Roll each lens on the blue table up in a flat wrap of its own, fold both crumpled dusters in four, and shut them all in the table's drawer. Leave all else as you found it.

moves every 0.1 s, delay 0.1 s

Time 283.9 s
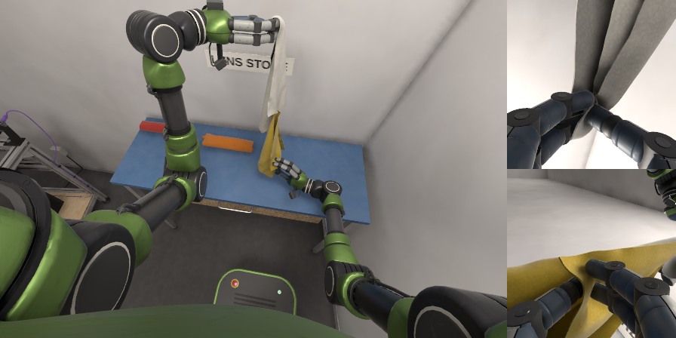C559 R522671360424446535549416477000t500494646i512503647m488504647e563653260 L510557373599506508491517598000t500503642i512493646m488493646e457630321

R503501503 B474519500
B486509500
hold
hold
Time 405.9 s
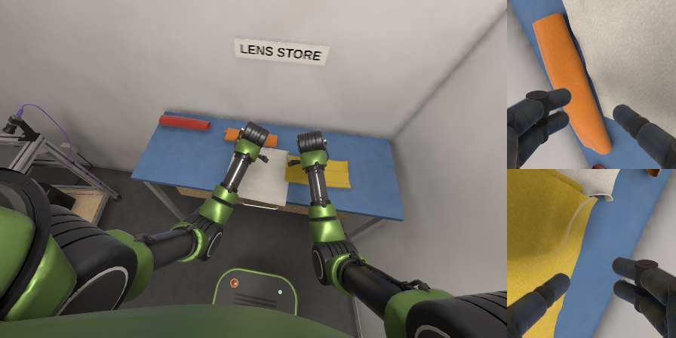C559 R556685378512574566470439574037t500472646i512527647m488527647e556649268 L498685389512574566447561441038t500528646i512474647m488473647e466648285

B507539499
B505526500
B503512500
hold
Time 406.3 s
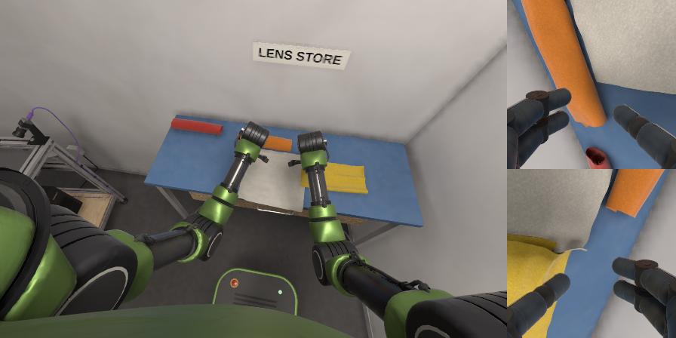C559 R557685377512574566470440574037t500472646i512527647m488527647e556649268 L499686388512575566447561441038t500528646i512474647m488473647e466648285

hold
hold
hold
hold
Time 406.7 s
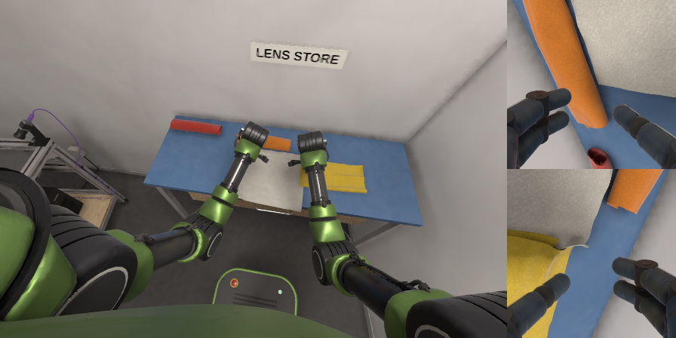C559 R556686378511574566470439574037t500472646i512527647m488527647e551649270 L497685389511574566447560441038t500528646i512474647m488473647e462648286

hold
hold
hold
R500499496500497498500 L500498496501503503500
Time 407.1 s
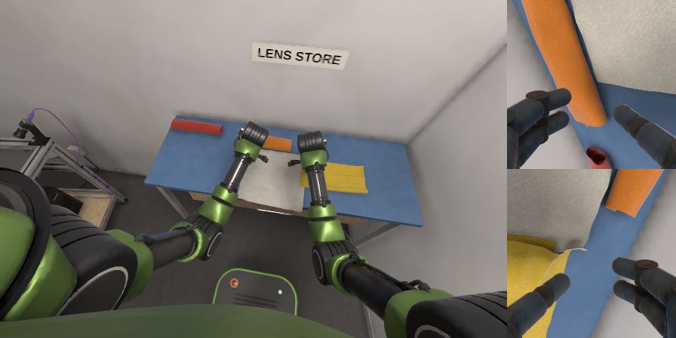C559 R556686378512574566470439574037t500472646i512527647m488527647e553649269 L498686389512574566447561441038t500528646i512474647m488473647e463648286

R499498492499494495500t500499500 L498498492501506505500i500499500
R497497487498489490500 L495498487502511509500
R496497483498486487500 L494498483502514513500t500501500
R495498480497483484500 L493497480503517515500
